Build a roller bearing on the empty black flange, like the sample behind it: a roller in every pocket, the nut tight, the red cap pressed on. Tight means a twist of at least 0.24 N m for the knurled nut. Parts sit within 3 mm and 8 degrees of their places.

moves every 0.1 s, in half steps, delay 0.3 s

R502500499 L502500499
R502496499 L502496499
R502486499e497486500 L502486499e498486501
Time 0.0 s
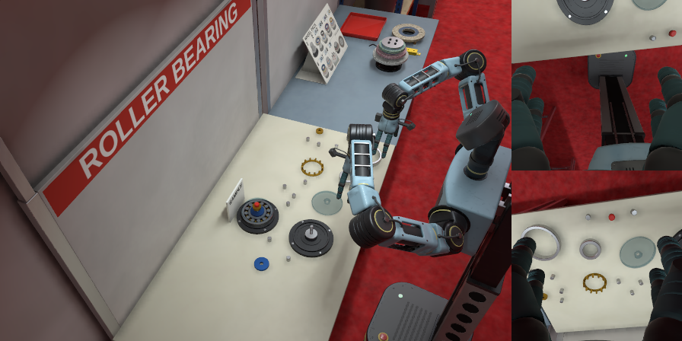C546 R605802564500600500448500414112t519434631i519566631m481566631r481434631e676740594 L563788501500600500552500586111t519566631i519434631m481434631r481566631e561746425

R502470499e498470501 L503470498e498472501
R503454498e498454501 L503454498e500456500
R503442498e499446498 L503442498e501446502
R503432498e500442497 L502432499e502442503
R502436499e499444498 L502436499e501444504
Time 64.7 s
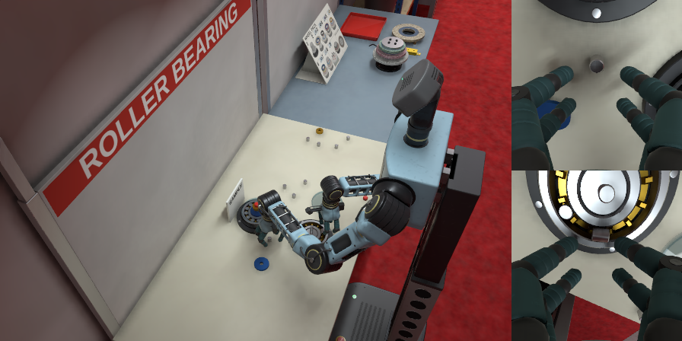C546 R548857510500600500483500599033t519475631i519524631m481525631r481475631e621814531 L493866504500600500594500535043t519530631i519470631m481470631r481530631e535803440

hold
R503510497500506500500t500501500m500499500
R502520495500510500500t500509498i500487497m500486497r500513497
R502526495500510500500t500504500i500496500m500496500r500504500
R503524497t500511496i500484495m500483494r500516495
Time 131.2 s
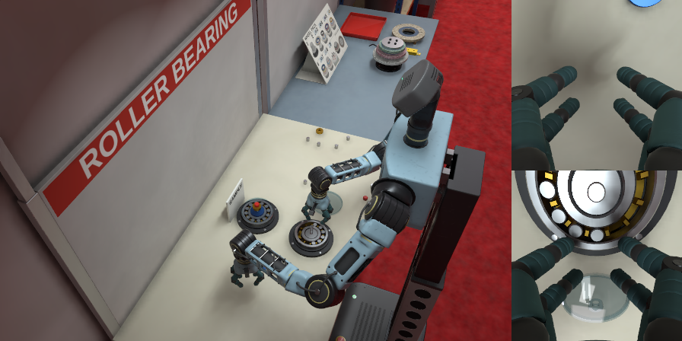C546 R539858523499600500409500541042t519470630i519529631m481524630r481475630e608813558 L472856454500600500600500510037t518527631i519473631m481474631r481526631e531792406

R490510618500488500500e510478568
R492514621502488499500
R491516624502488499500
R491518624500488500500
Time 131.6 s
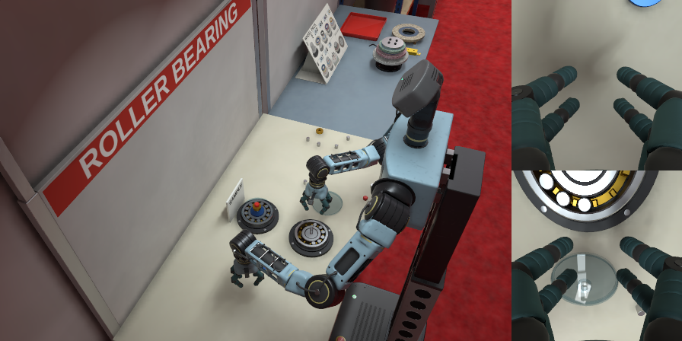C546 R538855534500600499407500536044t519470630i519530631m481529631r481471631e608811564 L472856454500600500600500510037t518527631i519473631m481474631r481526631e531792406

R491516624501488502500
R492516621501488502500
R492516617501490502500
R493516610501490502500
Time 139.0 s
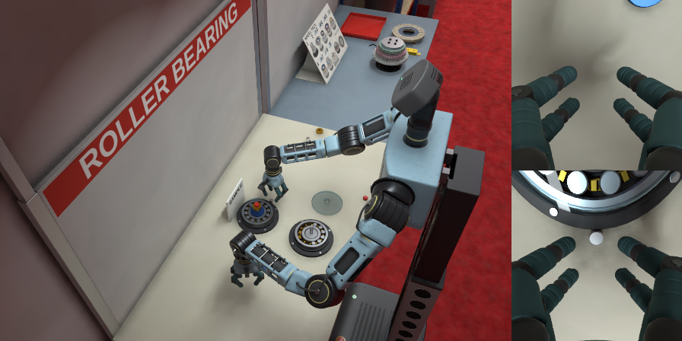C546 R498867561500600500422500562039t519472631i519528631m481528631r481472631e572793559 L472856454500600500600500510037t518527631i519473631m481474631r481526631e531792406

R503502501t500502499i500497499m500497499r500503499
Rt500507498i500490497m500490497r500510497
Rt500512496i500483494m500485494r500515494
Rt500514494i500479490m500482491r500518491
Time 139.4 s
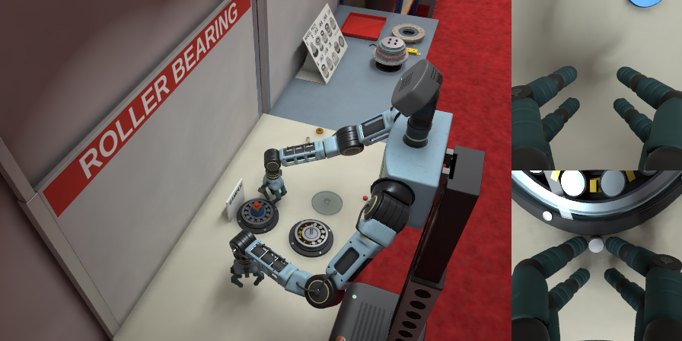C546 R498871561500600500422500562015t519484631i519515630m481515630r481486630e571792558 L472856454500600500600500510037t518527631i519473631m481474631r481526631e531792406

Rm500486493
Rt500514494i500479490r500514493
R504498500
R504496500
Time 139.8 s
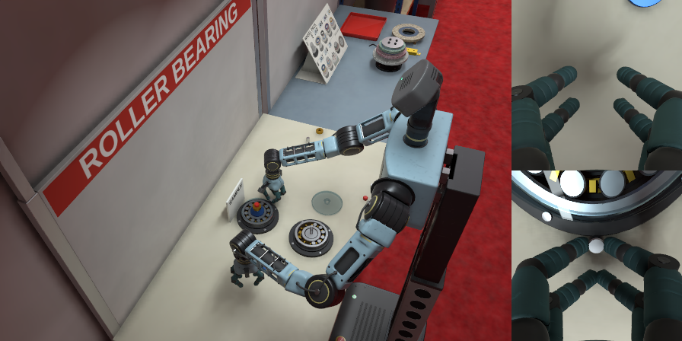C546 R498871561500600500422500562011t519487630i519513630m481506628r481494628e571792558 L472856454500600500600500510037t518527631i519473631m481474631r481526631e531792406

R504490500
R505484502
R504472500500494500500
R505458498500484500500
R518446486500474500500
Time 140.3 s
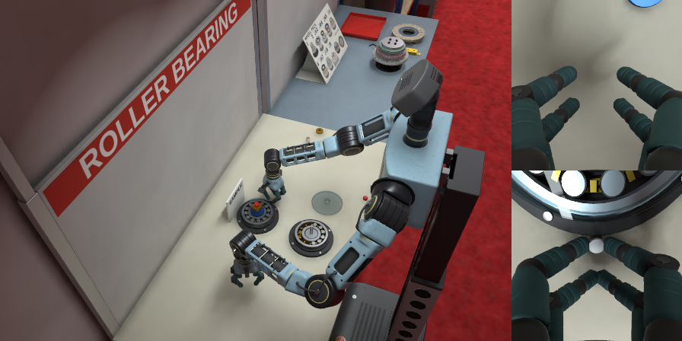C546 R498871560500600500422500562010t519487630i519513630m481506628r481495628e571792558 L472856454500600500600500510037t518527631i519473631m481474631r481526631e531792406

R536440467500466500500
R558446444500460500500
R578464424500458500500
R590480411499458498500e567542508
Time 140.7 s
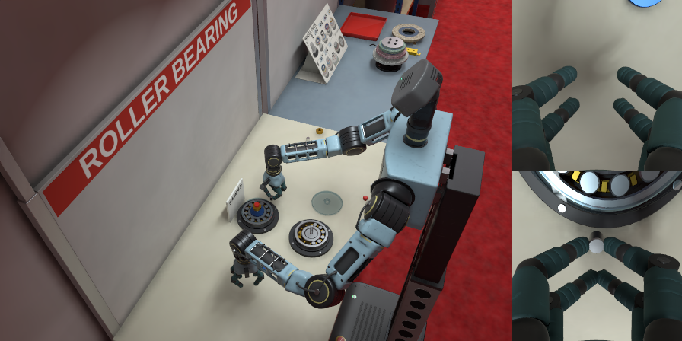C546 R498865560500600500417500556010t519487630i519513630m481506628r481495628e574794560 L472856454500600500600500510037t518527631i519473631m481474631r481526631e531792406

R594492404499458498500
R592496405499458498500
R589498409498458496500
R580500419498458496500
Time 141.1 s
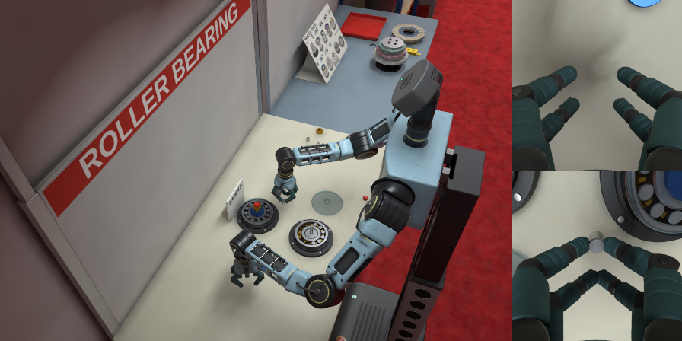C546 R509858549499600501407499536010t519487630i519513630m481506628r481495628e585803562 L472856454500600500600500510037t518527631i519473631m481474631r481526631e531792406

R569502428498456496500
R555510445497460499500
R540518461497468499500
R525518478497478499500
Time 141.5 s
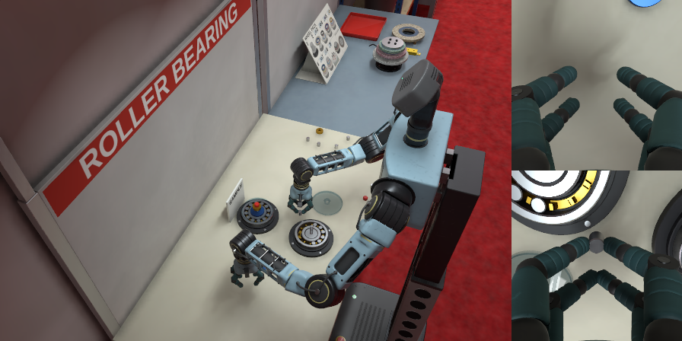C546 R525857532499600501400499509010t519487630i519513630m481506628r481495628e595808562 L472856454500600500600500510037t518527631i519473631m481474631r481526631e531792406

R513512490
hold
hold
hold
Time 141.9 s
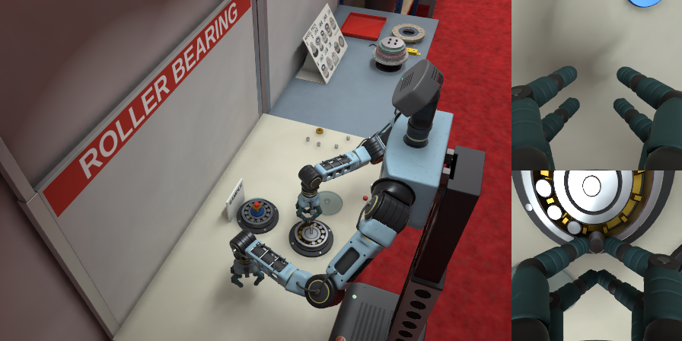C546 R531860525500600500400500491010t519487630i519513630m481506628r481495628e598809562 L472856454500600500600500510037t518527631i519473631m481474631r481526631e531792406

R504502498
R504508498
R502512499
R503514501
R503514501
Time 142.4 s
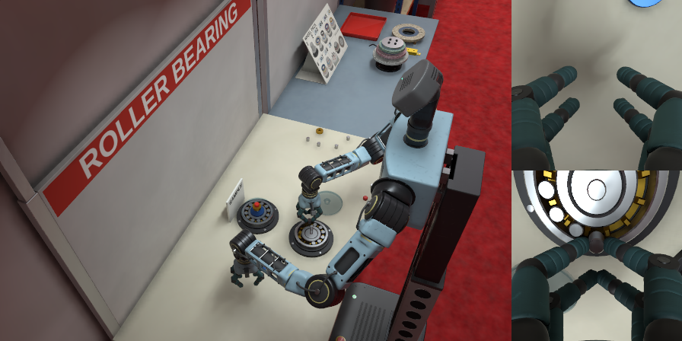C546 R531860525500600499401500490010t519487630i519513630m481506628r481495628e599809562 L472856454500600500600500510037t518527631i519473631m481474631r481526631e531792406

R503512501
hold
hold
hold
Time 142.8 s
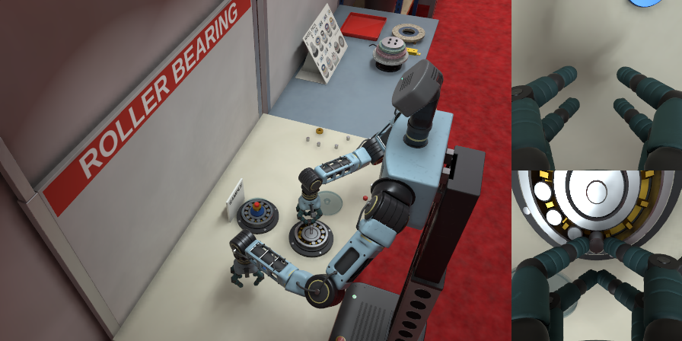C546 R531863525500600499401500490010t519487630i519513630m481506628r481495628e599809562 L472856454500600500600500510037t518527631i519473631m481474631r481526631e531792406

hold
Rt500507498i500489496m500493497r500507497
R503498501t501500500i500501500m500499500r500500501
R503496501t500498500i500502500m500502500r500498500
R503494501t500496500i500504500m500504500r500496500
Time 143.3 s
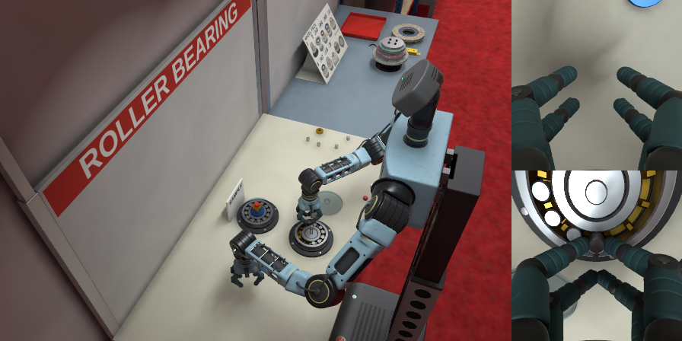C546 R531864525500600499401500490010t519487630i519513630m481506628r481495628e599809562 L472856454500600500600500510037t518527631i519473631m481474631r481526631e531792406

R503490501t499489500i500510500m500513501r500486501
R503482501t499484500i500515500m500519502r500480502
R503466501t500488500i500512500m500518502r500482502
R506454504i500507500r500488501
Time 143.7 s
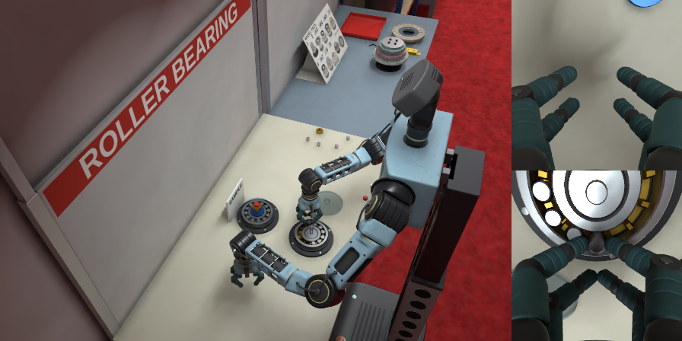C546 R531863525500600499401500490015t519485630i519516631m481508628r481493629e599809562 L472856454500600500600500510037t518527631i519473631m481474631r481526631e531792406

R522454515502496499500m500507501r500493500
R541464530502494499500r500496500
R567480547502492499500
R588496562500490500500
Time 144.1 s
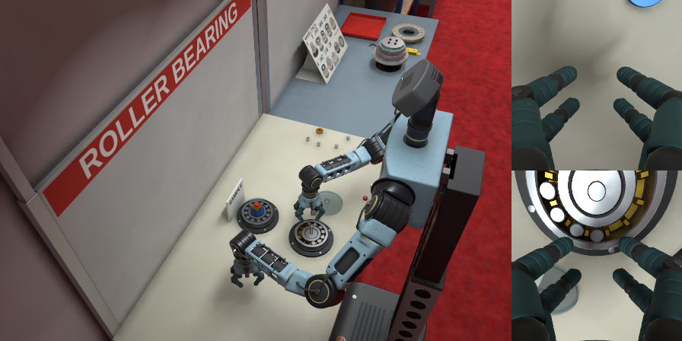C546 R531860525500600499401500490042t519470631i519528631m481525630r481475631e599809562 L472856454500600500600500510037t518527631i519473631m481474631r481526631e531792406

R601508571500490500500
R605512576499490498500
R607514575501490497500
R605514576501490497500
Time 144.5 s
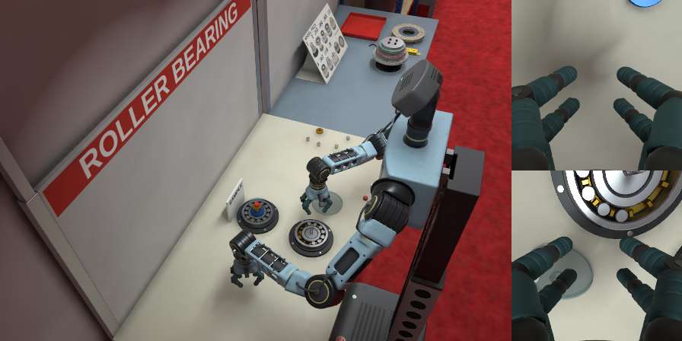C546 R540854531499600500401499486044t519470630i519529631m481530631r481470631e607809569 L472856454500600500600500510037t518527631i519473631m481474631r481526631e531792406

R607514575502490499500
R605514576502492499500
R605512576500492500500
R605512576499490498500
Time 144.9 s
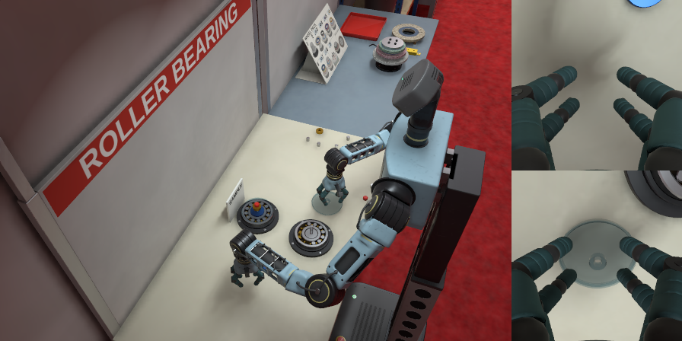C546 R558856544499600500402499480044t519470630i519529631m481530631r481470631e625804582 L472856454500600500600500510037t518527631i519473631m481474631r481526631e531792406

R605512574499490498500
R604512572501490497500
R598512570502490499500
R594512566500490500500
